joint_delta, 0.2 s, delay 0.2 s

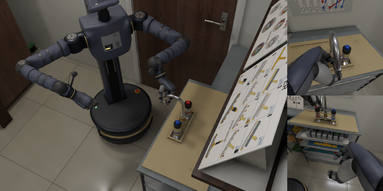R joints 95 80 -90 112 118 -55 7, 458 -251 142, -23 44 -87, 88 47 0, 20, tips 15 22 124, 15 72 125, 6 43 74, -10 41 66, -21 39 59. L joints 82 32 -71 98 40 -86 115, 665 102 167, 39 -42 -82, -73 -69 1, 11, tips 16 -28 124, 15 -63 125, 6 -45 64, -10 -43 56, -22 -42 51. Torso joints 621. Base. Camera 1636 -370 1556, -59 21 -77, 41 91 -7

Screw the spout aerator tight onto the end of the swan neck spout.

R497501503501500500500499t500500500i500499500m500500500r500500500l499500500 L591304379309522211874489t503482495i503518494m500500499r499501501l501501501 B500500500
